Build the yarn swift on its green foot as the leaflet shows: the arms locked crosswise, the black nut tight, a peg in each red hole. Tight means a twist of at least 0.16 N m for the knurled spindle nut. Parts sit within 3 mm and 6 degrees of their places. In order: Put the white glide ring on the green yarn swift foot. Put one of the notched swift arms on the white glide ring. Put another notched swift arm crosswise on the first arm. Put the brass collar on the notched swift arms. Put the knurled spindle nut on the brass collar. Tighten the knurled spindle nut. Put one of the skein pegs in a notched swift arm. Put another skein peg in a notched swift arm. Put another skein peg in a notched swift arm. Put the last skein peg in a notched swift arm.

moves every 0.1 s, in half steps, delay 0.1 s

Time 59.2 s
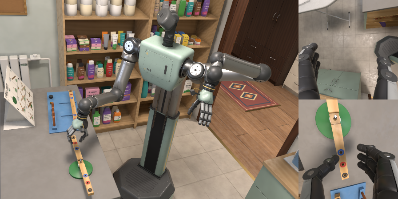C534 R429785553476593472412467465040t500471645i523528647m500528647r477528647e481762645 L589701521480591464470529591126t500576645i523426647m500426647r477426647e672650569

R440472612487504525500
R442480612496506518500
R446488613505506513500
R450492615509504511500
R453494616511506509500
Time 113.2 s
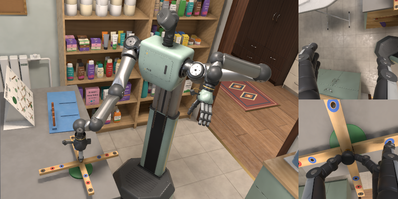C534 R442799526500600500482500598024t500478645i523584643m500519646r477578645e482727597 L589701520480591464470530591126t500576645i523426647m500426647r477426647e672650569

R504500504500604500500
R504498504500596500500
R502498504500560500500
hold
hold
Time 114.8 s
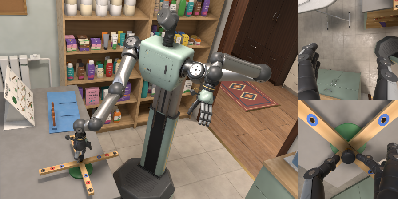C534 R442799526500600500516500599038t500471645i523591639m500527647r477588640e482722593 L590701520480591464470529591126t500576645i523426647m500426647r477426647e672650569

R498498504498398500500i500508493r500511492
R498500502498398500500i500508493r500508494
R500498502498396500500i500506494r500505496
R500498502498396500500i500504496r500502498
R500498502498396500500
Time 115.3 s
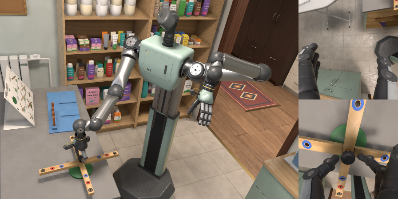C534 R442799526500600500420500560041t500470645i523598633m500528647r477602630e480731600 L589701520480591464470529591126t500576645i523426647m500426647r477426647e672650569

R500498502498398500500i500504496r500501499
R500498502498398500500i500507494
R502498504498396498500r500503497
R500498504498398498500i500504496
R502498502498398500500
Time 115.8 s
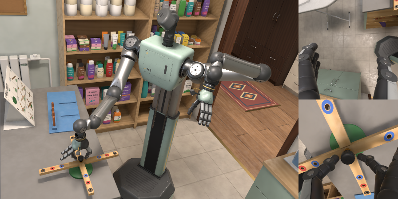C534 R442799526500600500403500477041t500470645i523603629m500528647r477601631e478737606 L589701520480591464470529591126t500576645i523426647m500426647r477426647e672650569

R502498502498396500500r500503497
R502498504498396500500
R500498504498398498500
R500500504500398498500
R502498504500396500500
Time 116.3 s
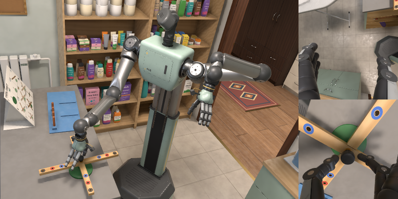C534 R443799526500600501474501403041t500470645i523602629m500528647r477600631e476740610 L589701520480591464470529591126t500576645i523426647m500426647r477426647e672650569

R502498504498396500500
R500500504498396498500
R500498504498398498500
R502498504500398500500
R499498506500400500500
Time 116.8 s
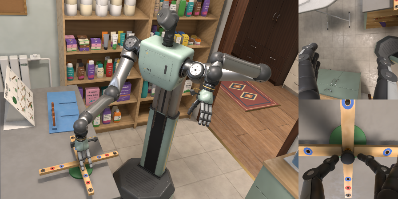C534 R443799526499600500567501426041t500470645i523602629m500528647r477600631e474740610 L589701520480591464470530591126t500576645i523426647m500426647r477426647e672650569

R499498506500400498500
R498498504498398498500
R498498504498396500500
R498498504498396500500
R500498504500396500500
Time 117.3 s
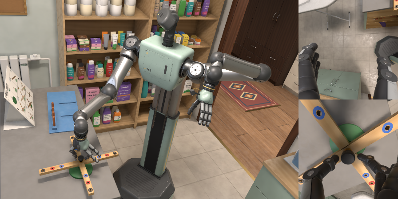C534 R443799526499600500600501504041t500470645i523602629m500528647r477600631e470736608 L589701520480591464470530591126t500576645i523426647m500426647r477426647e672650569

R500498504500398500500
R498498504500398498500
R498498504500406498500
R497496506500440500500
hold
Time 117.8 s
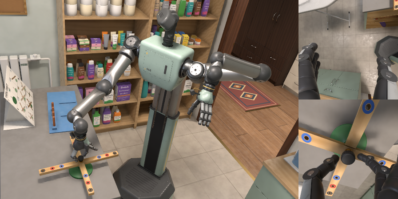C534 R442799527499600500558500582041t500470645i523602629m500528647r477600631e462727605 L589701520480591464470530591126t500576645i523426647m500426647r477426647e672650569

hold
hold
R502498502t500504500m500497500r500502498
Rt500506500m500495500
Rm500495500
Rt500506500m500495500
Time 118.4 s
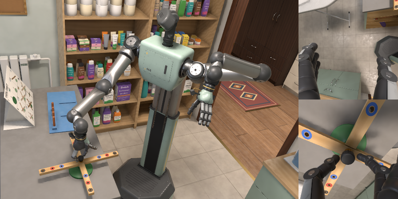C534 R442799527499600500555500583036t500472645i523602629m500526647r477600632e461726604 L589701520480591464470529591126t500576645i523426647m500426647r477426647e672650569

Rt500506500m500495500
Rt500501500m500495500
Rt500502499m500499499
Rt500510497i500498502m500488496r500501499
Rt500518493i500496504m500476490r500498501
Rt500523491i500494505m500469486r500495504
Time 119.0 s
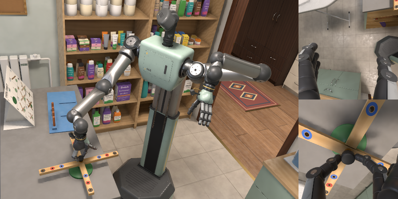C534 R442799527499600500555500583026t500477645i523602630m500521646r477599632e461726604 L589701520480591464470530591126t500576645i523426647m500426647r477426647e672650569

R502498504500522500500i500494505r500495504
R502498504500564500500t500522491i500494505r500496503
R502498504500594500500i500494505r500497502e523532510
R502498504500604500500i500493505
R502498504500604500500
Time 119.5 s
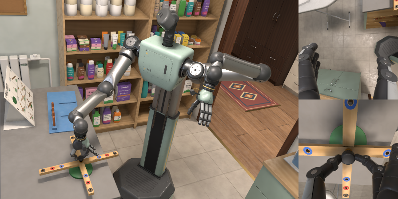C534 R443799526500600500589500546024t500478645i523593637m500520646r477589640e464730606 L589701520480591464470530591126t500576645i523426647m500426647r477426647e672650569

R502498504500604500500
R500498502500604500500i500496502r500501499
R500498502500604500500i500496503
R502498502500604502500i500495503m500470486
R500498502500604502500
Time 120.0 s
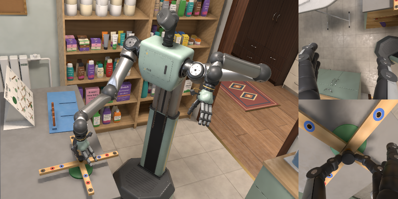C534 R443799526501600500587500451024t500478645i523587641m500520646r477585643e471737609 L589701520480591464470529591126t500576645i523426647m500426647r477426647e672650569

R500498502500602500500i500501499
R500498502502602500500i500500499
R500498502502602500500i500499500
R500498504500602502500i500497502
R500498504500604502500i500495502
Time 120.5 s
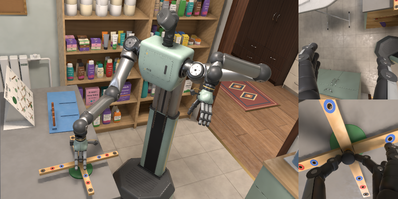C534 R443799526500600500498500400024t500478645i523583643m500520646r477584643e476741611 L589701520480591464470529591126t500576645i523426647m500426647r477426647e672650569

R498498504500602500500
R498498502502604500500i500498501
R498498504502604500500i500498501
R498498504502604502500
R500498504502604502500
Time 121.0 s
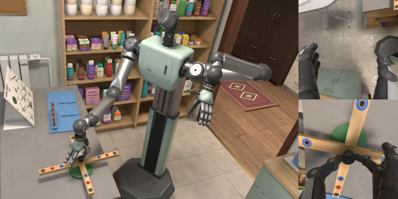C534 R443799526501600500421500438024t500478645i523579645m500520646r477584643e477741609 L590701520480591464470530591126t500576645i523426647m500426647r477426647e672650569

R498498504500602500500
R498498504500604500500
R499498506500604500500e509470471
R499498506502602500500
R500498504502602500500
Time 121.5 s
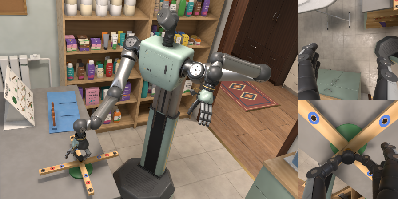C534 R442799526500600499405500531024t500478645i523578645m500520646r477584643e479736605 L589701520480591464470530591126t500576645i523426647m500426647r477426647e672650569

R499498506502602500500
R499498506500604500500
R499498506500604500500
R501498506502602500500e505468476
R502498504502602500500
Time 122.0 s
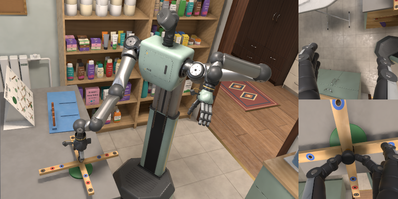C534 R442799526500600500482500598024t500478645i523577645m500520646r477584643e482726596 L589701520480591464470530591126t500576645i523426647m500426647r477426647e672650569

R502498504502604500500
R501498506500604500500
R502498504500582500500
R502498504500540500500
hold
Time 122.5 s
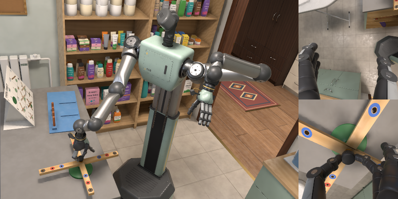C534 R442799526500600500554500584024t500478645i523577645m500520646r477584643e482720592 L589701520480591464470530591126t500576645i523426647m500426647r477426647e672650569

hold
Rt500516494m500477491r500504498
R502496504t500506499m500492498r500501499
Rt500499500m500500501r500499500
Rm500501500r500499501
Rt500500499
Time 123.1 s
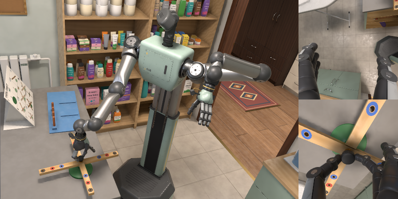C534 R442799526500600500555500584027t500476645i523577645m500521647r477584643e483720592 L589701520480591464470530591126t500576645i523426647m500426647r477426647e672650569

R500498504500492500500t500500499m500501499
R500498504500456500500t500498500i500505498m500503500r500502499
R500496504498418500500t500495500i500511494m500506500r500508495e497520512
R498498504498400500500t500494500i500514492r500512491
R497500506500396500500t500496500i500516489r500508494
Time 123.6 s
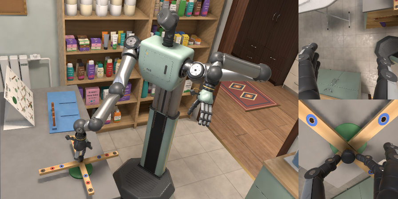C534 R442799526500600500507500600037t500472645i523587641m500526646r477590639e482724594 L589701520480591464470529591126t500576645i523426647m500426647r477426647e672650569

R498498504500396500500i500513491r500511491e494530521
R498498504498394500500i500510492
R500498504498396498500i500506495
R500498504498396498500i500504497r500506495
R500498502498398500500r500503498
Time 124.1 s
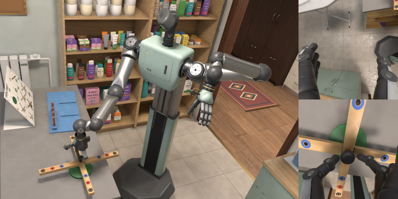C534 R442799526500600501427500568040t500470645i523601630m500528646r477598633e481730600 L589701520480591464470529591126t500576645i523426647m500426647r477426647e672650569

R500500504498396500500r500504496
R500498502498398500500
R498498504498396500500
R500498504498396498500
R500498504498398498500
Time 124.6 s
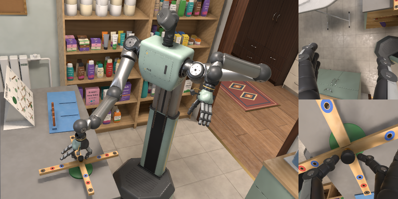C534 R442799526500600500403500476040t500470645i523603629m500528646r477602629e478738606 L589701520480591464470529591126t500576645i523426647m500426647r477426647e672650569

R500498502498400498500
R500498502498396500500
R502500502498396500500
R502500504498396500500
R500498504500398498500
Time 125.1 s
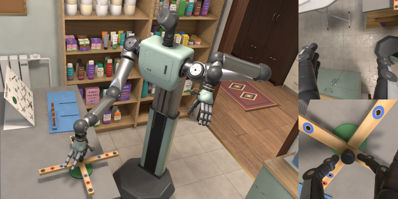C534 R443800526500600500475500403040t500470645i523603629m500528646r477602629e476741611 L589701520480591464470529591126t500576645i523426647m500426647r477426647e672650569

R500498504500398498500
R500496502498398500500
R500498504498396500500
R500498504500398498500
R500498504500396498500
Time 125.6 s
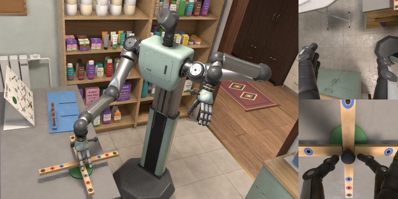C534 R443799526499600500559501419040t500470645i523603629m500528646r477602629e474740611 L589701520480591464470529591126t500576645i523426647m500426647r477426647e672650569

R500498504498398500500
R500498504498396500500
R500500504500398498500
R500498504500398498500
R500498504500398500500
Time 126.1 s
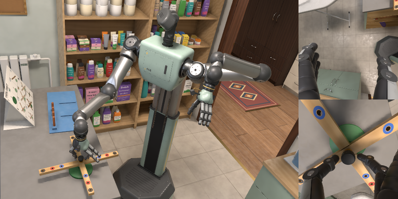C534 R443800526500600500599500515040t500470645i523603629m500528646r477602629e468734607 L589701520480591464470530591126t500576645i523426647m500426647r477426647e672650569

R500498504500400500500
R500496504498400498500e475466485
R500496504498404498500
R500498504500442500500
R500498504500482500500
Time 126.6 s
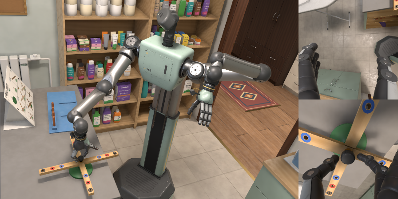C534 R442800527500600500558500582040t500470645i523603629m500528646r477602629e462727605 L589701520480591464470530591126t500576645i523426647m500426647r477426647e672650569

hold
hold
R500498504500500500500t500502500m500499500
Rt500505500m500495500
Rt500505500
Rt500505500m500495500
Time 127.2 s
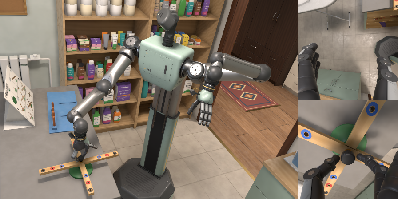C534 R442800527500600500555500584035t500472645i523603629m500525646r477602629e462726604 L589701520480591464470529591126t500576645i523426647m500426647r477426647e672650569

Rt500505500m500495500
Rt500505500m500495500
Rt500500499m500499500
Rt500508497i500499501m500489496r500498502
Rt500516494i500496504m500477490r500496504
Rt500522491i500493506m500469485r500494505
R500498504500508500500t500521492i500493506r500494505
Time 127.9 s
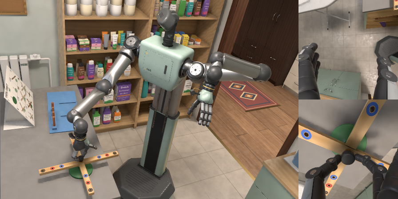C534 R442800527500600500555500584025t500477644i523601630m500520646r477601630e462726604 L589701520480591464470530591126t500576645i523426647m500426647r477426647e672650569

R500498504500544500500i500493505r500494505
R502498504500582500500i500493505r500494505
R502498504500600500500i500494504r500493505e527534513
R500498504500604500500i500493504
R500498504500604500500
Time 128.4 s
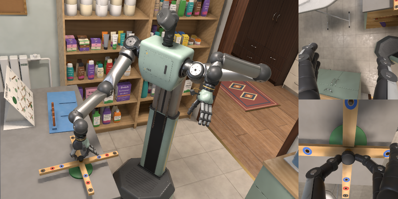C534 R443800527500600500589500546024t500478644i523591639m500520646r477592638e465731606 L589701520480591464470530591126t500576645i523426647m500426647r477426647e672650569

R500498504500604500500i500494503r500497502
R500498504500604500500i500494503r500496502
R500498502500604502500
R500498502502604502500i500495502
R500498502500602500500i500496502r500496502
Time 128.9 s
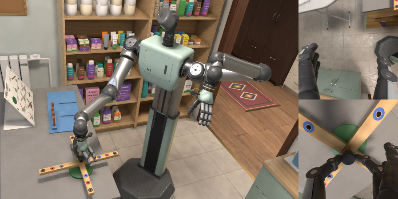C534 R443800526500600500587500451024t500478644i523582643m500520646r477585642e472738609 L589701520480591464470529591126t500576645i523426647m500426647r477426647e672650569

R500498502500604500500
R498498504500604502500
R498498504502602502500r500497501
R498498504500602500500
R498498504500604500500r500497501
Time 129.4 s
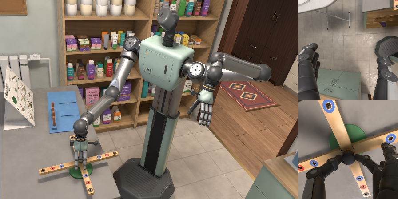C534 R443800526500600500508500400024t500478644i523578645m500520646r477581644e476741611 L590701520480591464470529591126t500576645i523426647m500426647r477426647e672650569

R498498504502604500500
R498498504502604500500
R498498504500602502500
R498498504500604502500
R498498504502602500500
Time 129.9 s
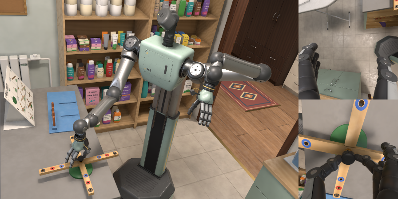C534 R443800526500600500421500439024t500478644i523578645m500520646r477578645e478740609 L590701520480591464470529591126t500576645i523426647m500426647r477426647e672650569

R497498506502604500500
R497498506500604500500
R499498506500602500500
R499498506502602500500
R499498506502604500500
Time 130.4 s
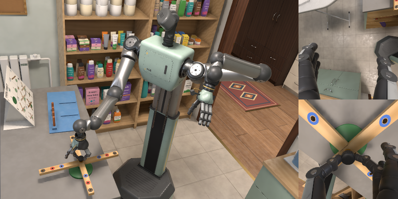C534 R442800526500600499405500532024t500478644i523578645m500520646r477578645e479736604 L589701520480591464470529591126t500576645i523426647m500426647r477426647e672650569

R499498506502604500500
R499498506502602500500
R499498506502600500500
R501498506500604500500
R502498504500600500500
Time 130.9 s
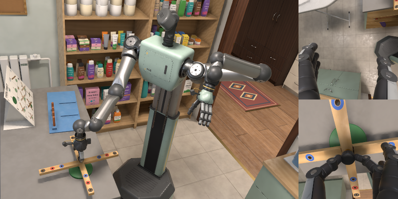C534 R442800526500600500474500597024t500478644i523578645m500519646r477578645e482726596 L590701520480591464470530591126t500576645i523426647m500426647r477426647e672650569

R502498504502588500500
R502498504502572500500
R502498504500554500500
R502498504500540500500
R500498504500522500500
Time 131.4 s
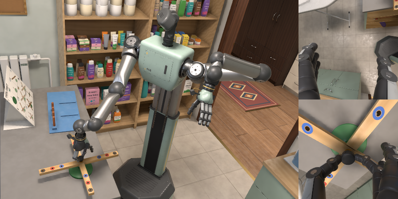C534 R442800526500600500546500589024t500478644i523578645m500520646r477578645e482720593 L589701520480591464470530591126t500576645i523426647m500426647r477426647e672650569

R500498504500508500500
R502498504
hold
Rt500516494m500477491
Rt500505499m500492498
Rt500499500m500500501
Rm500501500
Rt500499500
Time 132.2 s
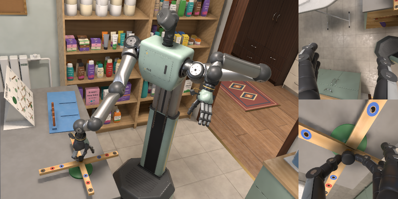C534 R442800527500600500554500584027t500476645i523578645m500521647r477578645e482720592 L589701520480591464470530591126t500576645i523426647m500426647r477426647e672650569

Rm500500499
Rt500498499m500502499
Rt500496500m500504500
Rt500496500m500504500
Ri500503499r500503499
Rt500499500i500514493r500512493
Ri500514492m500501500r500514492
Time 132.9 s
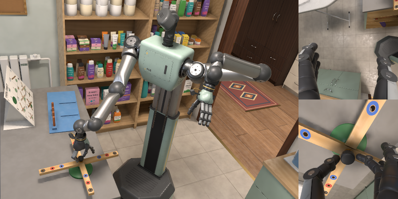C534 R442800526500600500555500584036t500472645i523580645m500526646r477580644e483720592 L589701520480591464470529591126t500576645i523426647m500426647r477426647e672650569

Ri500512492r500514492
Rt500499500r500511492
Ri500513489r500509493
Rt500501500i500513490r500507494
Rt500504500m500496500
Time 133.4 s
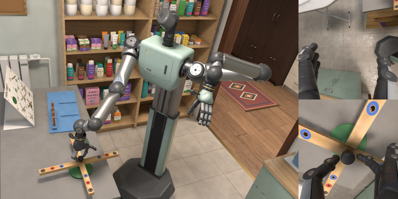C534 R442800526500600500555500584037t500471645i523592638m500526646r477598633e483720592 L589701520480591464470530591126t500576645i523426647m500426647r477426647e672650569

hold
R499498506t500504500
Rt500504501m500496501
R500498504t500501501
Rt500499500m500496500
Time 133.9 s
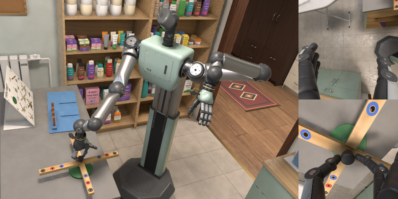C534 R442800527500600500555500584029t500475645i523603629m500522647r477602629e483720592 L589701520480591464470529591126t500576645i523426647m500426647r477426647e672650569

Rt500504498m500494498
Rt500513496i500497503m500483494r500496504
Rt500517494i500494505m500477490r500494505
R500498504500504500500i500494505r500494505
R500498504500522500500t500517494i500494505m500477490r500494505
R500498504500538500500i500494505m500476490r500494505e498498500
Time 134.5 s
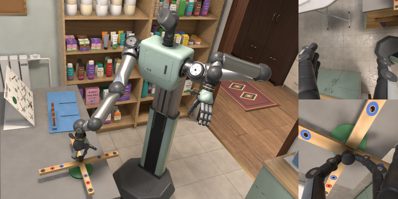C534 R442800527500600500557500582025t500477644i523597634m500520646r477597634e482719592 L589701520480591464470530591126t500576645i523426647m500426647r477426647e672650569

R500498504500536500500t500519493i500494505m500473488r500493505
R500498504500524500500t500520492i500494504m500471486e498504502
R502498504500512500500t500521492m500470486
Rt500520492i500497502r500496502
Ri500496503r500496503
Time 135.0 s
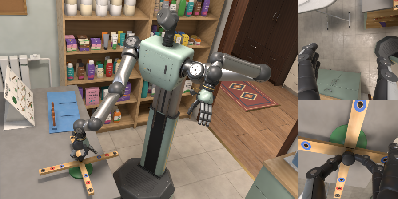C534 R442800527500600500574500567024t500478644i523589640m500520646r477589640e482720593 L589701520480591464470530591126t500576645i523426647m500426647r477426647e672650569

Rr500495503
Rt500515494i500498501m500476490r500497502
Rt500505499i500501499m500492498r500500499
Rt500499500i500504498m500500501r500503498
Ri500503498m500501500
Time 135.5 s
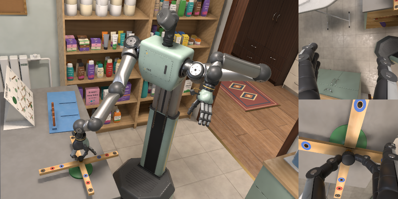C534 R442800527499600500574500567025t500477645i523584643m500520646r477584642e482720593 L589701520480591464470530591126t500576645i523426647m500426647r477426647e672650569

Ri500504497
Rt500500499m500501499
Rt500498500m500502500
Rt500495500i500505496m500506500r500505497
Rt500494500i500509493r500510493
